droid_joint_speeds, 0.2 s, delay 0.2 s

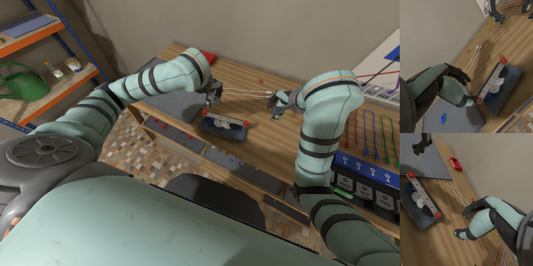R joints 37 10 -14 126 81 -157 87, 437 -105 259, 0 0 -100, 97 25 0, 35, tips 13 16 105, 20 63 105, 5 64 105. L joints 53 44 -40 130 84 -121 99, 421 104 257, 0 0 -100, -96 26 0, 35, tips 13 -16 105, 20 -63 105, 5 -64 105. Torso joints 316. Base. Head 20 58. Camera 86 25 628, 45 18 -87, 34 -94 -2

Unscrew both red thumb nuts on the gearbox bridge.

[0.17, 0.38, -0.20, 0.11, 0.17, 0.21, 0.26, 0.56, 0.000, 0.000, 0.000, 0.000, 0.000, 0.000, 0.000, 0.000, 0.000, 0.27, 0.23, -0.24, 0.12, 0.01, 0.21, 0.15, 0.56, 0.000, 0.000, 0.000, 0.000, 0.000, 0.000, 0.000, 0.000, 0.000, -0.091, 0.000, 0.000, 0.00, 0.00, 0.00]
